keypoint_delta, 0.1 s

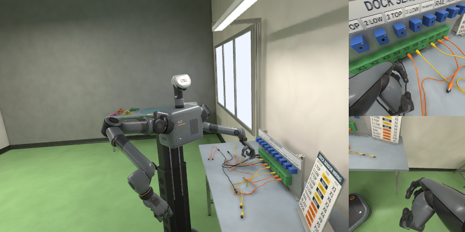R -120 655 883, -9 91 40, 81 31 -50, 12, tips 18 26 107, 26 66 109, 6 44 75, -13 40 67. L 515 749 1613, -38 86 -35, -93 -34 15, 12, tips 17 -27 108, 26 -67 109, 6 -43 75, -13 -40 66. Base. Camera 849, -2 22 98, 100 9 0

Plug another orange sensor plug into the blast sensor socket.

R500500500496499502504501497t500500500i500500500m500500499r500500501 L504500463485501535481500519t499500500i500500500m500500500r500500499 B500500500
